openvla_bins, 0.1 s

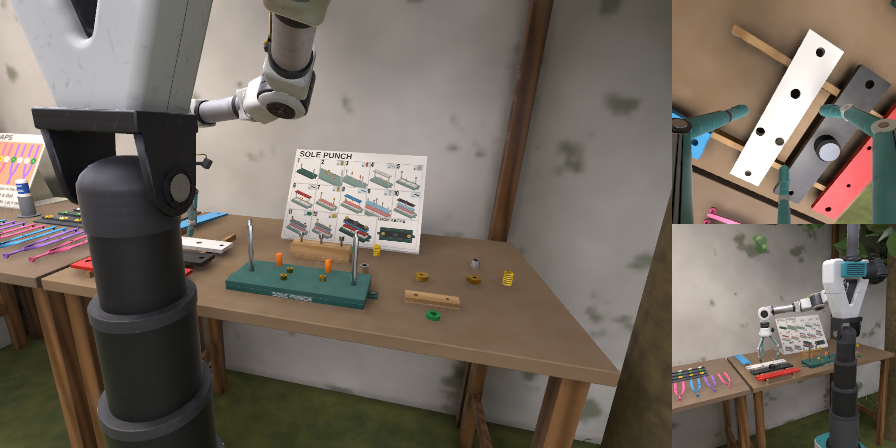R -422 7 903, -4 96 28, -22 27 -94, 106, tips 0 -59 200, 51 30 200, -51 30 199. Base. Camera 351, 4 -96 -29

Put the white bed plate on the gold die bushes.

128 136 130 128 128 128 155 128 128 128 128 128 128 128 128 128 128 128 128
